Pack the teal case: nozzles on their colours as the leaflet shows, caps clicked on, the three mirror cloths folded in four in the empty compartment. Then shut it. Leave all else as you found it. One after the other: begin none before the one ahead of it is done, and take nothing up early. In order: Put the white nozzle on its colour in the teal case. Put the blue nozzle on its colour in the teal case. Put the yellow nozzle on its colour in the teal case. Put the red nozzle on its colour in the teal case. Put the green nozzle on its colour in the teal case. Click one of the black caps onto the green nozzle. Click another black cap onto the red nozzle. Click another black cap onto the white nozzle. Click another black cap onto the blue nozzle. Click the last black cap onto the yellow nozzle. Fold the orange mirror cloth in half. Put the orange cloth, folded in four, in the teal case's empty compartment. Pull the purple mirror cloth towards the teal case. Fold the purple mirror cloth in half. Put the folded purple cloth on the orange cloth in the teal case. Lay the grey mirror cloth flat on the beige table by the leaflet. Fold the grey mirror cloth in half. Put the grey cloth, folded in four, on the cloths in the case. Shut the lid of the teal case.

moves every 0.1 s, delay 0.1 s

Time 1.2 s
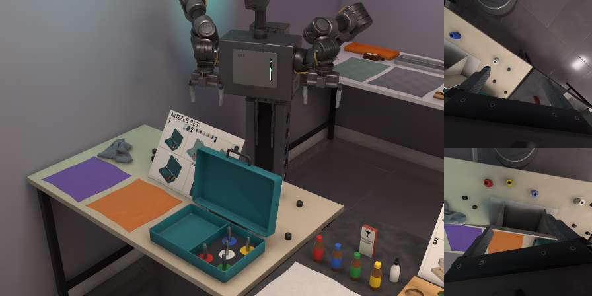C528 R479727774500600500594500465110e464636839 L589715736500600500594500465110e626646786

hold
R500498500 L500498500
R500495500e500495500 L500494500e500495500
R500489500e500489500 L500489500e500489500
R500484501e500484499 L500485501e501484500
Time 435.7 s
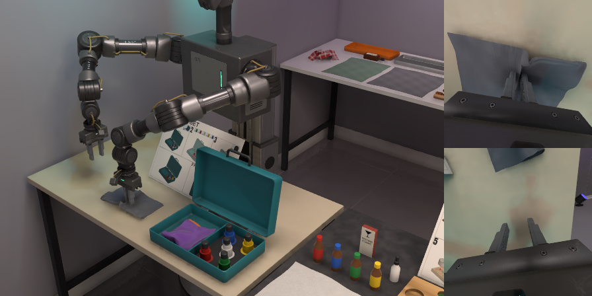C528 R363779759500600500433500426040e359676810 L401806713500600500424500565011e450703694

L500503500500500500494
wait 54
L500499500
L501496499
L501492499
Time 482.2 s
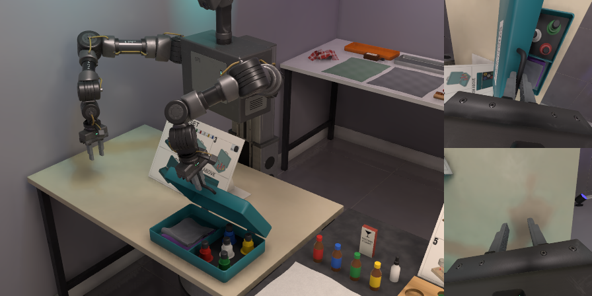C528 R363779759500600500433500426040e359676810 L475744639521595522436530429010e514651645

L488513488
L489513488499501501500
L489514489499501502500
L489515489499501502500
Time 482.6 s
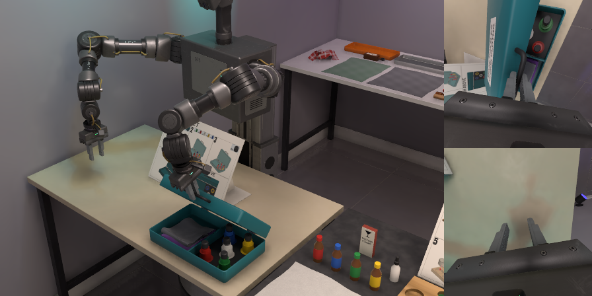C528 R363779759500600500433500426040e359676810 L469751633520596520436529429010e506657645

L489515489499501502500e490517498
L490516490499501502500e491520497
L490516490e491516499
L490516491499501502500
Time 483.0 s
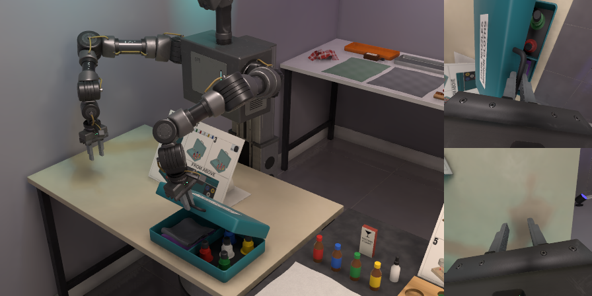C528 R363779759500600500433500426040e359676810 L465756629519596519436527428010e502663645

L491517491499501502500
R500500501 L491517491499501502500
L492518492499501502500e493520499
L492518492499501502500
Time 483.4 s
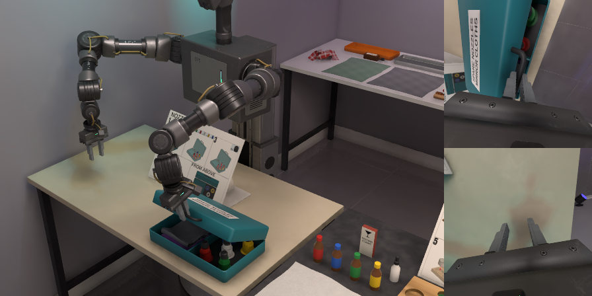C528 R363779759500600500433500426040e359676810 L462764625518597518435525428010e496669646

L492519493499501502500
L493519493499501503500
L493519494
L494519495499501502500e495520500
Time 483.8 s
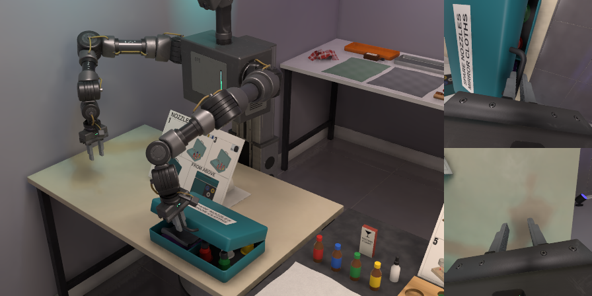C528 R363779759500600500433500426040e359676810 L459772622516597516435523428010e493677646

L494519495499501502500
L495519496499501502500
L495517496
L496514497499501502500e498517501
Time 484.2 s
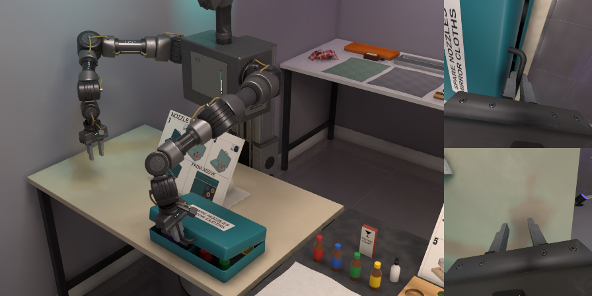C528 R363779759500600500433500426040e359676810 L456781619515598514435520427010e489687648

L497511498
L498508499
hold
L499500500
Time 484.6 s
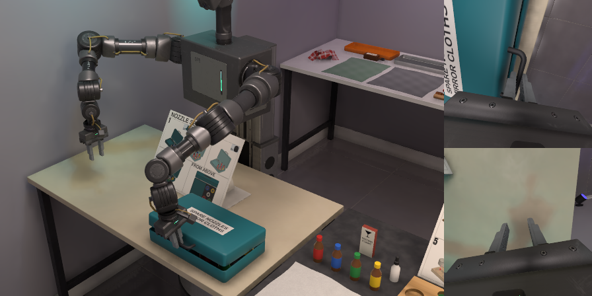C528 R363779759500600500433500426040e359676810 L455786618514598514434519427010e488691648

hold
hold
L499500500
L498501500
L498502500
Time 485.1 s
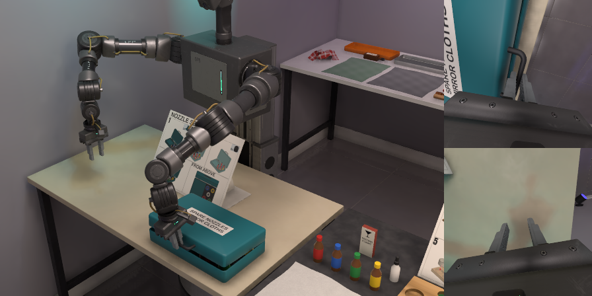C528 R363779759500600500433500426040e359676810 L455786618514598513434519427010e488692648

L498502499501501502500
L497502499
L497502499500501502500
L497502499
